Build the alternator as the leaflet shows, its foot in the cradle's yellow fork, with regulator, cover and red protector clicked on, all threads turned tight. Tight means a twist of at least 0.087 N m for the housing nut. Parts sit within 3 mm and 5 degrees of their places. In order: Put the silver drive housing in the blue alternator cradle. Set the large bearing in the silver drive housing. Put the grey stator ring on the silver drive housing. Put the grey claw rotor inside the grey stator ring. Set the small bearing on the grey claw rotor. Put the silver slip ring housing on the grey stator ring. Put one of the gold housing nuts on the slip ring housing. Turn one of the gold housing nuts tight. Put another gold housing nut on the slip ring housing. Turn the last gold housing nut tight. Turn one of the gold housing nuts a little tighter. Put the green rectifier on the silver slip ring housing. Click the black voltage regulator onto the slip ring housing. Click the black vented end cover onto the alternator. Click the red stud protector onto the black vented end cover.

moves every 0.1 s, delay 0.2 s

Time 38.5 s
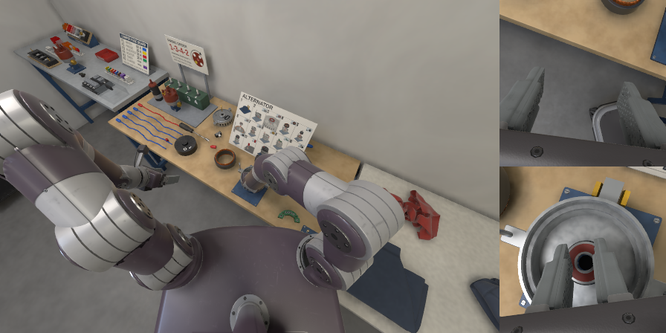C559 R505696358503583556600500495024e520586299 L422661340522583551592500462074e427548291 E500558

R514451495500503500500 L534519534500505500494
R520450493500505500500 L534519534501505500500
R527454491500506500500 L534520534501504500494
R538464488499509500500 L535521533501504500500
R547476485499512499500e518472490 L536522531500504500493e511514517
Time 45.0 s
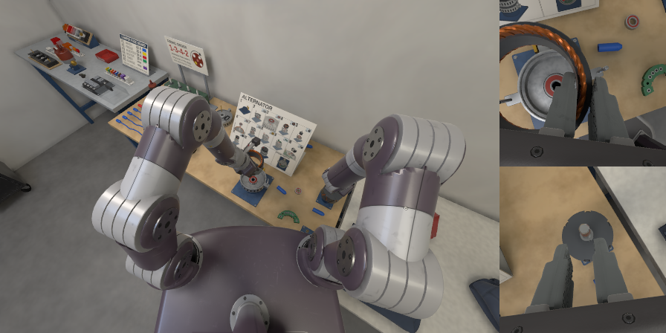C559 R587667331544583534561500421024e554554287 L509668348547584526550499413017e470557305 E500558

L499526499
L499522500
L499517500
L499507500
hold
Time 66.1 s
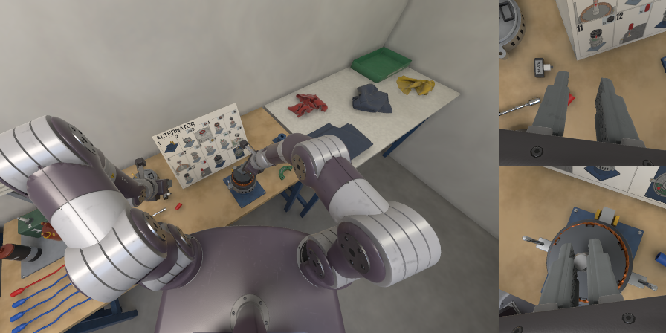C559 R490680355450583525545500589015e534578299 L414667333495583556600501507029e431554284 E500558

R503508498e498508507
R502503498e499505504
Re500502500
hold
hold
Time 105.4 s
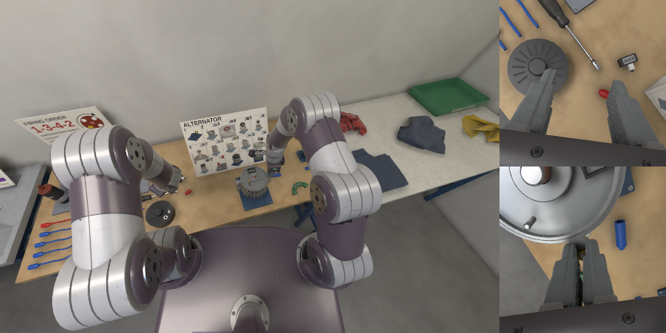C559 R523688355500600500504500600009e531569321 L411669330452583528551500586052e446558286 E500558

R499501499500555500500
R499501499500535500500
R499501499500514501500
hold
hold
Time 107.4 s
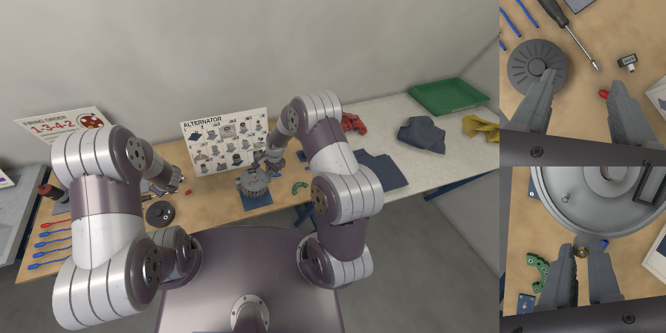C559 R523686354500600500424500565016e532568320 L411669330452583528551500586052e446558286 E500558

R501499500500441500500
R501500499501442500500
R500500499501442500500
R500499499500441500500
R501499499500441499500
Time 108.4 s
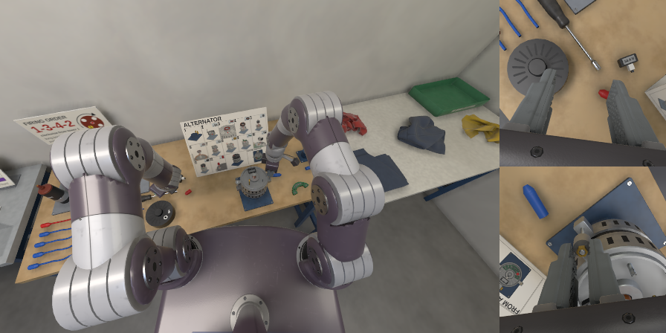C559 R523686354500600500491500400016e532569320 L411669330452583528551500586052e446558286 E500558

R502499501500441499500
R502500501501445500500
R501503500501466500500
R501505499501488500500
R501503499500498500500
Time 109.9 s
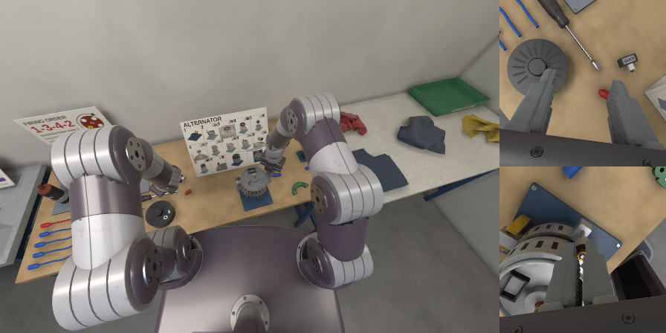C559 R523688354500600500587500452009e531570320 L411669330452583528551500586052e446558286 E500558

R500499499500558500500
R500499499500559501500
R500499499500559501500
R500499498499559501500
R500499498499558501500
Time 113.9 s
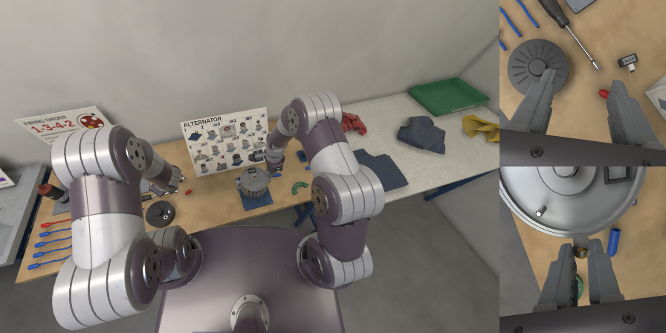C559 R523686354500600500449500586016e532569320 L411669330452583528551500586052e446558286 E500558

R501499499501442500500
R500499499501442500500
R500499499500441499500
R501499499500441499500
R501499499501441500500
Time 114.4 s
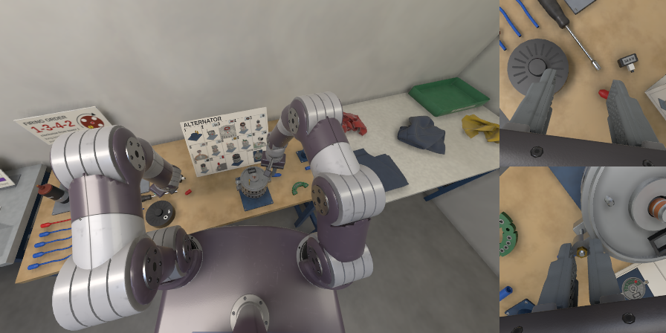C559 R523686354499600500400499494016e532569320 L411669330452583528551500586052e446558286 E500558

R500499499501442500500
R500500499500442500500
R501500499500441500500
R501499499501441500500
R501499499501441500500
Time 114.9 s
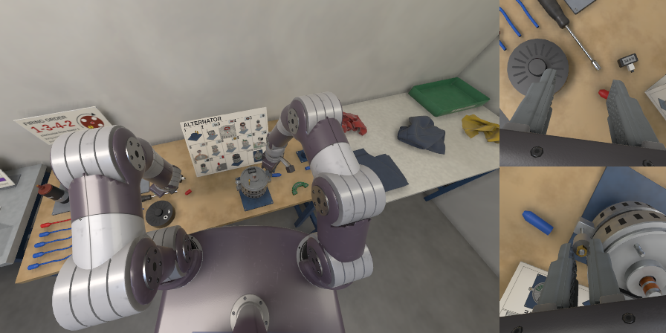C559 R523686355499600500459499409016e532569320 L411669330452583528551500586052e446558286 E500558

R501499500501441499500
R501499501501442499500
R501499501500442500500
R502500500500445500500
R502503500500465500500
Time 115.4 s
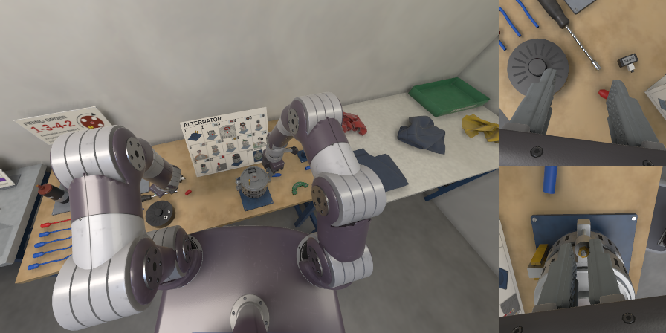C559 R524686355500600500562500421016e532569320 L411669330452583528551500586052e446558286 E500558

R501505499
R500503499501498500500
R500500499501500500496
R499499498
R499499496
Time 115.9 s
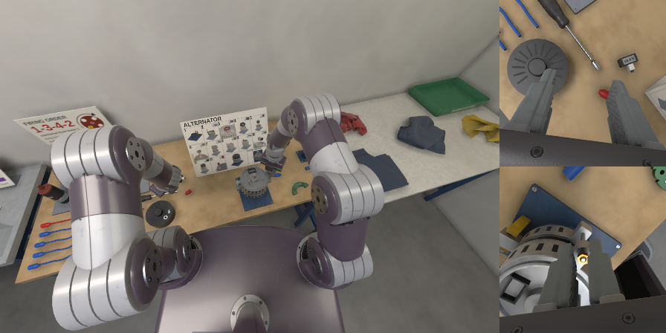C559 R524688355500600500589500454016e532570320 L411669330452583528551500586052e446558286 E500558

hold
R500499498500500500488
hold
R500499499500504500500
R500499499500524501500
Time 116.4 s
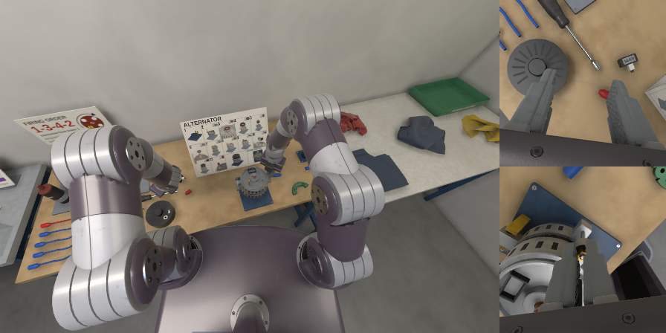C559 R523688354500600500589500453009e532570320 L411669330452583528551500586052e446558286 E500558

R500499499500546501500
R500499499499557500500
R500499499499558500500
R500499499500558500500
R500499499500559500500
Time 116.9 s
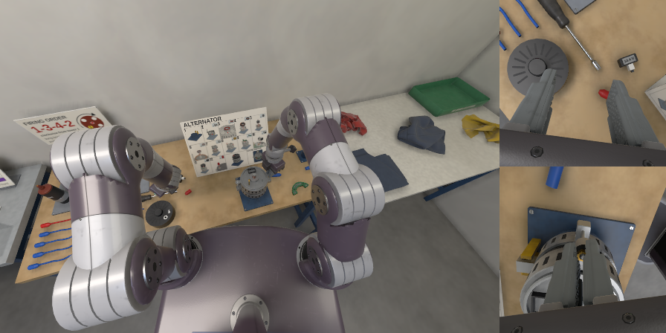C559 R523688354500600500540500408009e532570320 L411669330452583528551500586052e446558286 E500558

R500499499500559501500
R500499499500559501500
R500499499500559501500
R500499499499559501500
R500499499499558501500
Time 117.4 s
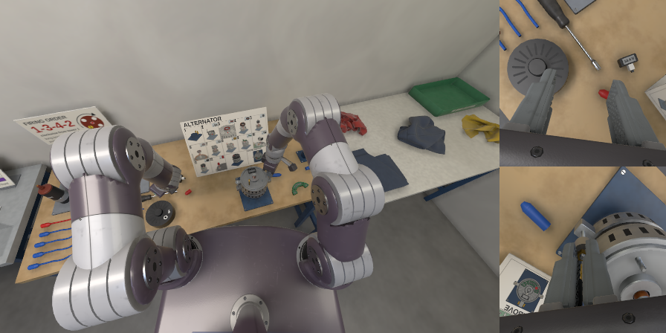C559 R524688354500600500446500416009e532570320 L411669330452583528551500586052e446558286 E500558

R500499499500558500500
R500499499500559500500
R500499499500559501500
R500499499500559501500
R500499499500559501500
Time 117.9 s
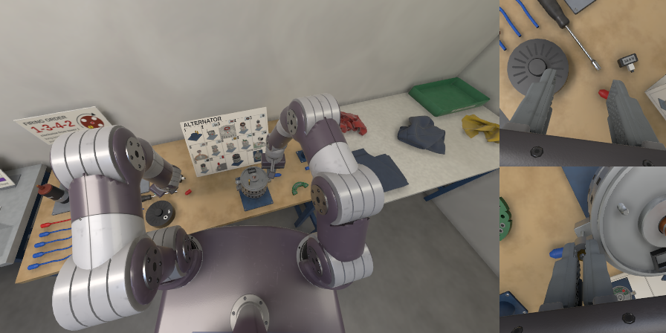C559 R524688354500600500402500520009e532570320 L411669330452583528551500586052e446558286 E500558

R500499499500559501500
R500499499500558500500
R500499499500558500500
R500499499500559501500
R500499499500559501500
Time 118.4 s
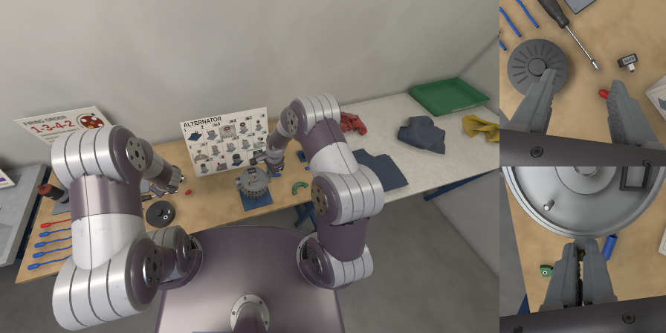C559 R524688354500600500472500596009e531570320 L411669330452583528551500586052e446558286 E500558

R500499499500559501500
R500499499500558500500
R500499499499554500500
R500499499500535500500
R500499499500513500500
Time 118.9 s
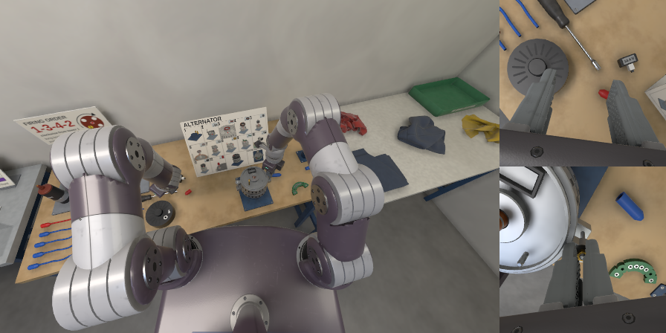C559 R523688354500600500564500577009e532570320 L411669330452583528551500586052e446558286 E500558

hold
hold
R500499499500500500510
R500499499500500500507
hold
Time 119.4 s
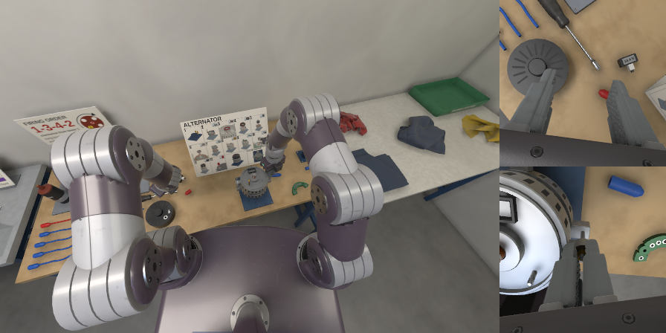C559 R523688354500600500585500553009e531570321 L411669330452583528551500586052e446558286 E500558

hold
R500498498500487501500
R500495498500464501500
R500494498500447500500
R499495497501441500500
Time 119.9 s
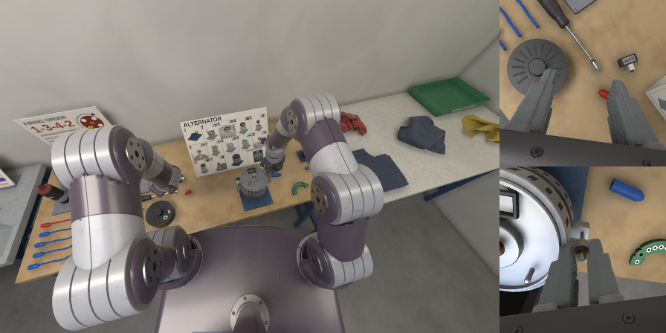C559 R523688354500600500570500572015e532570320 L411669330452583528551500586052e446558286 E500558

R499497497500440500500
R500499499500441500500
R500500500500442500500
R501500500500442500500
R501499499500441500500
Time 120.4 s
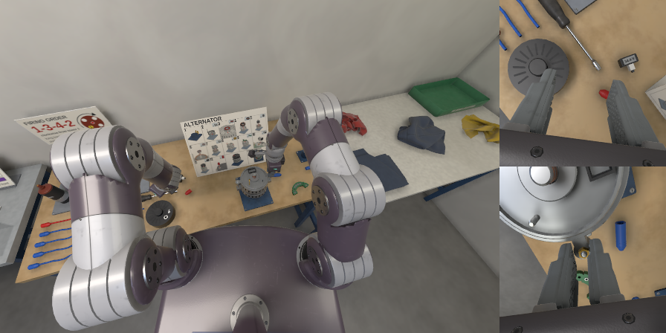C559 R523687355500600500469500595016e532569320 L411669330452583528551500586052e446558286 E500558

R501499499501441500500
R500499499501441500500
R500499499500441500500
R500499499500441500500
R501499499500441500500
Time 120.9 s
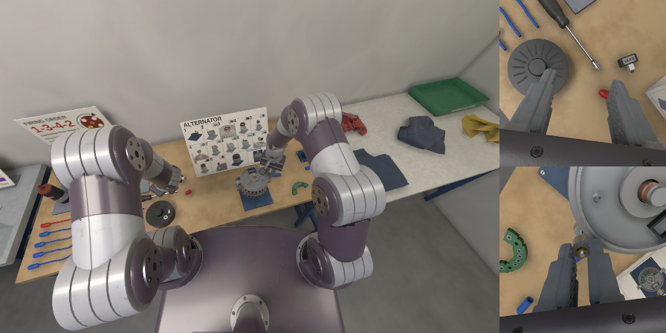C559 R523687355500600500401500516016e532569320 L411669330452583528551500586052e446558286 E500558

R501499499501441500500
R501499499501441500500
R500499499501442499500
R500499499500442499500
R500499499500441500500
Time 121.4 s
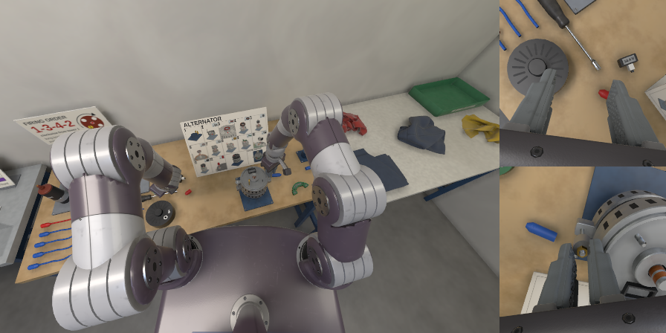C559 R523686354500600500440500420016e532569320 L411669330452583528551500586052e446558286 E500558

R501500499500441500500
R501500500501441500500
R501499500501441500500
R502499501501442500500
R502499501501442500500
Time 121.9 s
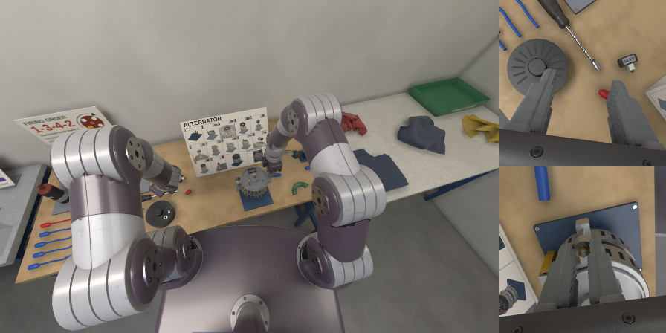C559 R523687355500600500544500410016e532569320 L411669330452583528551500586052e446558286 E500558

R502501500500454500500
R501504500500477500500
R500504499
R500502499
R500500498500501500496
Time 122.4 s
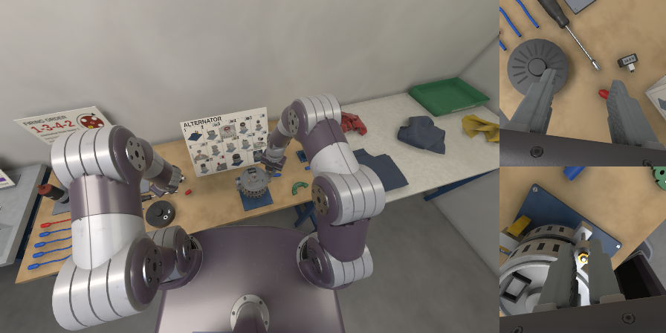C559 R524688355500600500589500454016e532571320 L411669330452583528551500586052e446558286 E500558

R499499497
R499499496
hold
R500499498500500500488
hold
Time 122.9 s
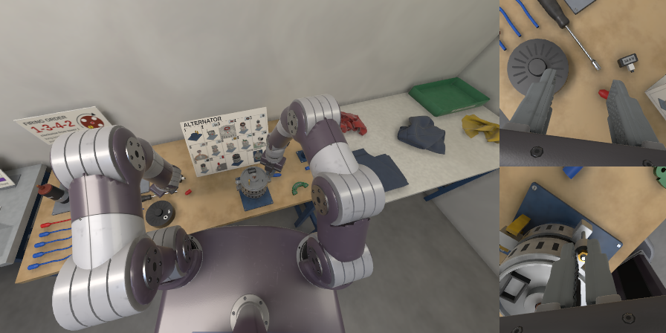C559 R523688354500600500588500453012e532570320 L411669330452583528551500586052e446558286 E500558

hold
hold
R500499499500513500500
R500499499500536500500
R500499499500552500500
R499499499500558500500
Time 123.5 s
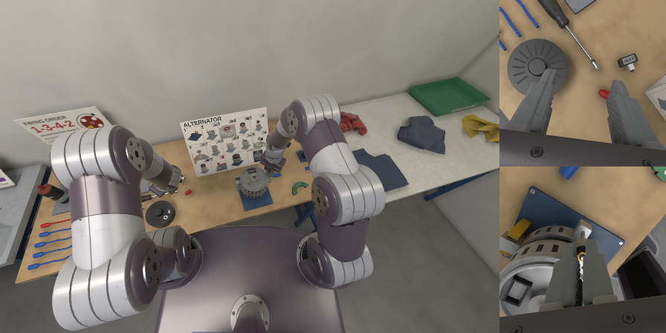C559 R523688354500600500574500433009e532570320 L411669330452583528551500586052e446558286 E500558

R499499499500559501500
R499499499500559501500
R499499499500559501500
R499499499500558501500
R499499499500558501500
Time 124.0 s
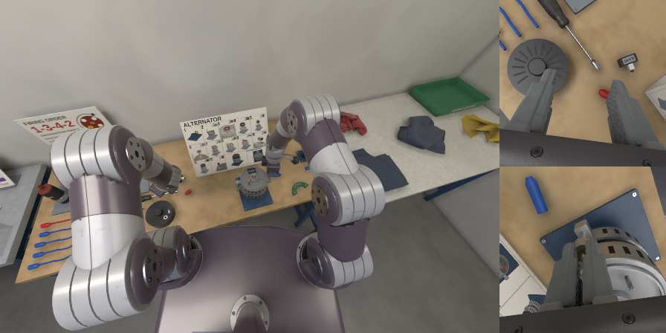C559 R523688354500600500486500401009e531570320 L411669330452583528551500586052e446558286 E500558

R499499499500559501500
R499499499500559501500
R499499499500559501500
R500499499500559501500
R500499499500559501500
